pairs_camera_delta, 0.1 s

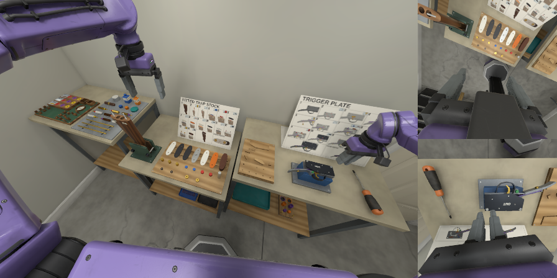R 559 90 582, 0 64 77, -99 -10 9, 15. L -215 -161 493, 0 64 77, 100 7 -6, 94. Base. Camera 1530, 0 -64 -77

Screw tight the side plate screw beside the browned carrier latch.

R: position x=-9 y=+2 z=-44 rotation rx=-0.5 ry=+0.0 rz=+0.1 grip=+40 | L: position x=+0 y=+0 z=+0 rotation rx=+0.1 ry=+0.0 rz=+0.0 | base forward=+0 left=+0 turn_left=+0.0
